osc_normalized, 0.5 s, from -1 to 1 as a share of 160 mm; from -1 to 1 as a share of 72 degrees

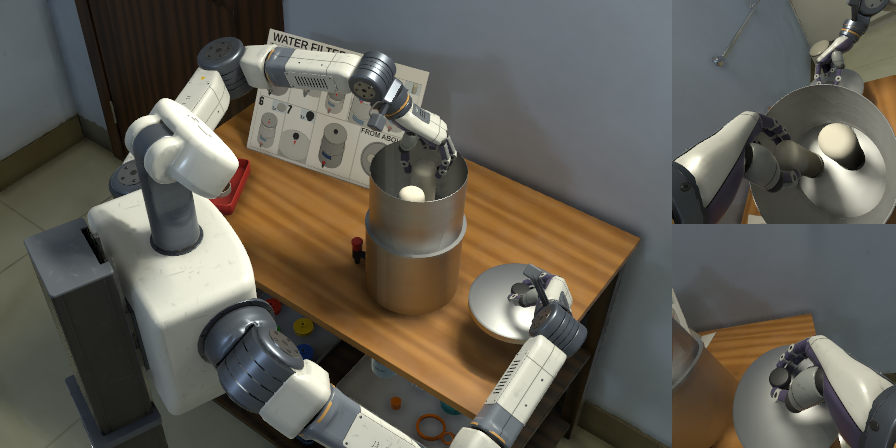R 637 -164 134, -9 76 -64, 99 12 0, 26, tips 15 26 124, 23 68 125, 6 66 125, -10 43 56, -22 41 51. L 584 92 282, 0 0 -100, -78 63 0, 44, tips 15 -16 125, 24 -75 126, 7 -75 126, -10 -40 66, -21 -39 59. Camera -209 -939 1370, 36 63 -69, 86 -51 -2

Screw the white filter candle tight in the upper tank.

[0.000, 0.000, 0.000, 0.000, 0.000, 0.000, 0.76, -0.010, -0.001, 0.000, 0.000, 0.000, 0.000, 0.000, 0.000, 0.000, 0.000, 0.000, 0.000, 0.000, 0.000, 0.000, 0.002, 0.002, -0.004, 0.002, 0.005, -0.407, 0.41, 0.001, -0.038, -0.012, -0.005, -0.010, -0.004, -0.003, -0.008, -0.009, 0.000, 0.000, -0.020, -0.002, 0.000, -0.019]
